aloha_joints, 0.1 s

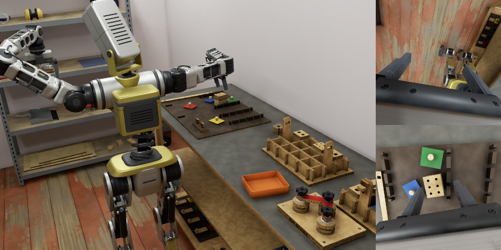R joints 93 77 -96 66 -103 81 70, 428 -639 978, 5 -28 -96, -98 -19 0, 63. L joints -1 127 27 110 134 -97 32, 318 315 1220, 0 0 -100, 0 -100 0, 110. Torso joints 437. Base. Camera -1508 362 1713, 85 -34 -41, -39 -92 -6
[-0.012, 2.220, 0.474, 1.913, 2.337, -1.700, 0.561, 1.00, 1.616, 1.338, -1.677, 1.151, -1.806, 1.416, 1.222, 0.57, 0.437, 0.000, 0.000, 0.000]

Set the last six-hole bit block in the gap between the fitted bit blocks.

[-0.009, 2.220, 0.474, 1.915, 2.338, -1.701, 0.563, 1.00, 1.571, 1.274, -1.684, 1.092, -1.804, 1.374, 1.271, 0.57, 0.437, 0.000, 0.000, 0.000]
